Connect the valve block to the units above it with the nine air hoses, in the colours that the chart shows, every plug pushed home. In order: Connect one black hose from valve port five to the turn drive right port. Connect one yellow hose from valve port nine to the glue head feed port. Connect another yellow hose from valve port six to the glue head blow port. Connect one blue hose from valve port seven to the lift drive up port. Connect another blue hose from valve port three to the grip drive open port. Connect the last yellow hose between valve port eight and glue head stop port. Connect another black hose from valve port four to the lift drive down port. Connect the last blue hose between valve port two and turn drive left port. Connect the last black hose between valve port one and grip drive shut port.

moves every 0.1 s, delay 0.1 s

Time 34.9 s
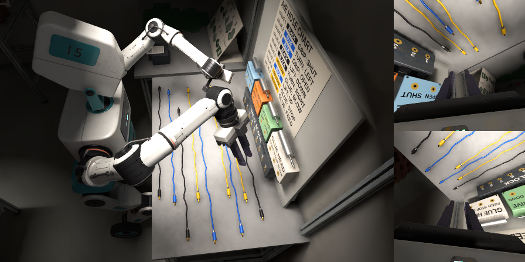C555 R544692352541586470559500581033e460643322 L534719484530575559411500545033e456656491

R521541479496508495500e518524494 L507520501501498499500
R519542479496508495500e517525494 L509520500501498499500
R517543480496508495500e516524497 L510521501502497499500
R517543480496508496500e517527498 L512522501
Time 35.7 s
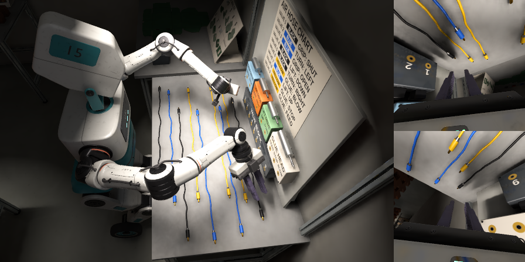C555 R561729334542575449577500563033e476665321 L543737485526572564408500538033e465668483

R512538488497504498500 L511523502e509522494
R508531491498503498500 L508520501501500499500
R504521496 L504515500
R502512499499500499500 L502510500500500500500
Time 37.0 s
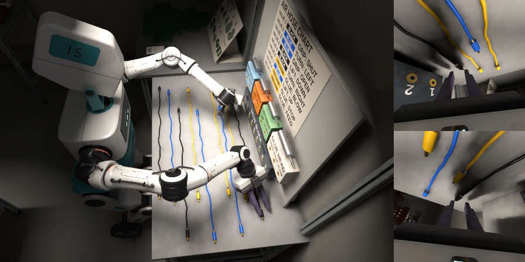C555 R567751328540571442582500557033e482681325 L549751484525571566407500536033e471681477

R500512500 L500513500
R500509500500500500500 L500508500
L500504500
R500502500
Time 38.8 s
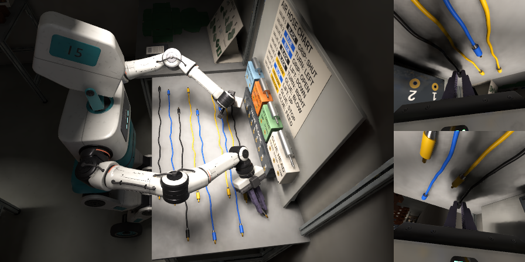C555 R566752329541571443582499558014e482683325 L549752482527571565407501537014e471682477

R488460516502494498500 L491457493499506497500
R486457521502492497500 L489453493499507497500
R485456524503491497500 L490452492498509497500
R487458528503490497500 L493452490497510496500
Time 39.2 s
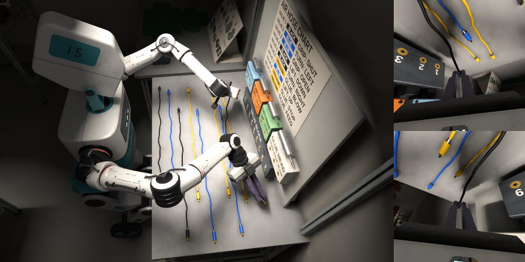C555 R562737336549570449576495565014e478672318 L545735480535570562411505545014e466668484

R490458532504490496500 L495454489497510495500
R493461536504489496500 L498457487497511495500
R494465539505487496500 L501461484496512495500
R495472545506486496500 L502469482495513495500
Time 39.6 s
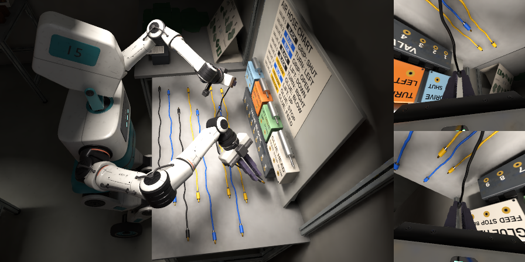C555 R557716352562570464562485577013e472663315 L543713474552569550421515560014e457657492

R496479549507485496500 L503477480495514495500
R496487554507484496500 L504485477494515494500
R496493556507484496500e501497507 L504491475494516494500
R495497557507484496500e503499509 L503496474494516495500
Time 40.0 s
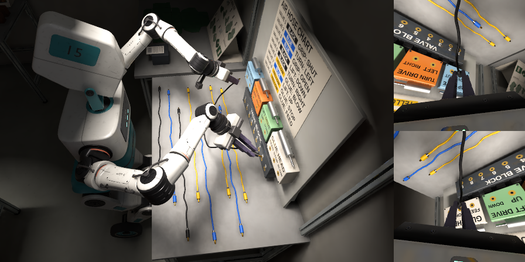C555 R554708374572568486542474587013e471660316 L544704464566568532438526574014e451654499

R494499557508484497500e505502509 L502499473493515496500
R494503555508484498500 L499501473493515496500
R493507553507484498500 L497502472493515497500e494506514
R495516545506485499500 L499503473495515498500
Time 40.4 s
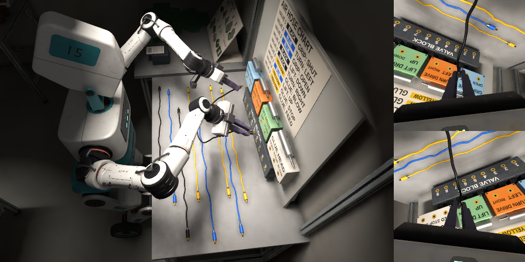C555 R551709398575565511519463591013e473661321 L545703452576565508459537583014e448657505

R498525537505485499500 L503505474496515498500
R502536528503486500500 L508509475498514499500
R505544521501488500500 L512510476499513500500
R507547516500490500500 L513511478499511500500
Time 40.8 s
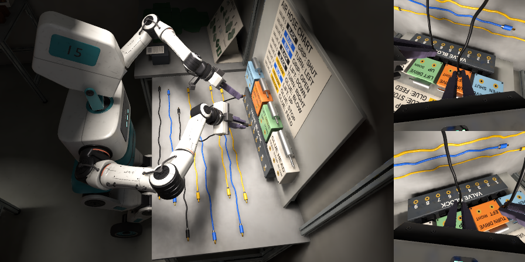C555 R551719413572564528502458591013e478668323 L546705442577563491476542588014e449661508

R507545513500492500500 L513512481500510500500
R507539510500494500500 L512510484500508500500
R506531507501496500500 L510508487500505500500
R504521504 L506505492
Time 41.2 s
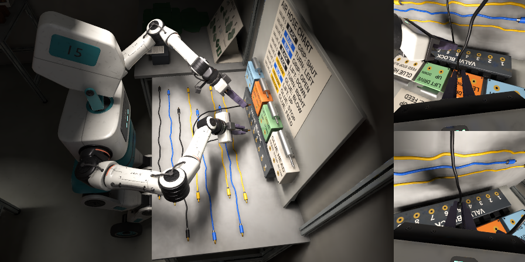C555 R554740419567564538489458590013e482679325 L553711433574564479490542590014e453665505

R503512502e502505504 L504502495500501499500
R501505501e501500504 L502501498
hold
hold
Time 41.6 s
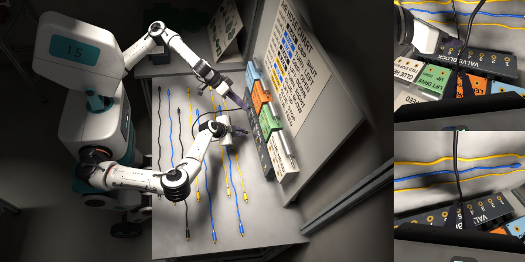C555 R555745420567564539489457590013e483683326 L554712431574563477492542590014e455666503

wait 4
R501500500
R504500500500499499500 L504500501499501501500
R507499501 L508500502
R509499501 L509500502
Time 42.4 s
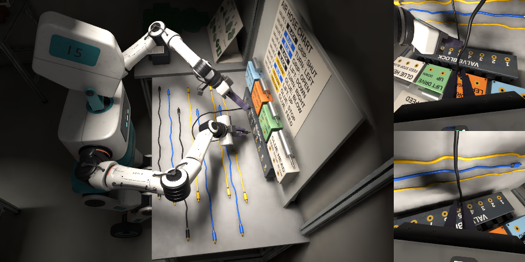C555 R556744420567563539488457590013e483683327 L555712431574564477492542590014e455666503

R509500501 L509500501
R509500501 L509500501
R509500501500500499500 L509500501
R510499500 L509499501
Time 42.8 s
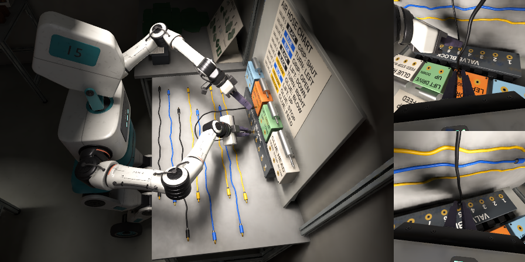C555 R560744421567563539488458590013e483683328 L559712432573564476492543590014e457668502

R512498500 L512499502
R514498500 L514498503
R516497500 L515498503500500498500
R519496500 L518497503
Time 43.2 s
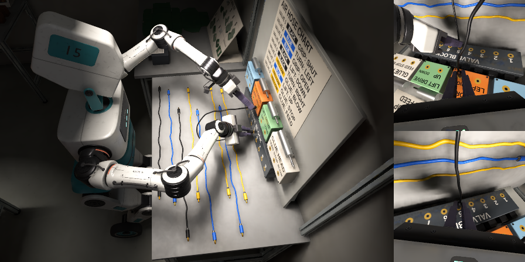C555 R561744421566564539488458590013e484684330 L561712432572565476492542590014e458669500

R519497500 L519497504e503499494
R519496500 L517496504
R517496500 L515496503
R511498500 L508498502
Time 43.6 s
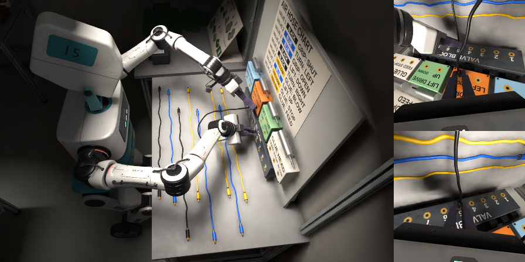C555 R563744421565566539488458590014e484684331 L563712432571566475492542590014e459669499

R504499500 L502499501
R500500500 L499500500
R498500500 L496500500
R498500500 L496500500
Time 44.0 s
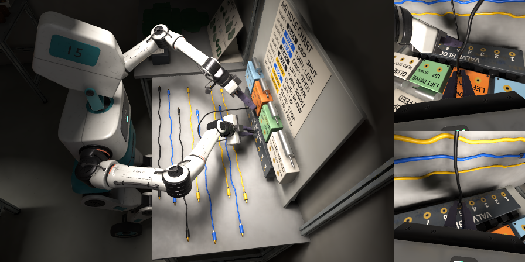C555 R563744421567563539488458590013e484684330 L563712432573564476492543590014e458668500

hold
R498500500
hold
L498500499
R500500500 L505500500
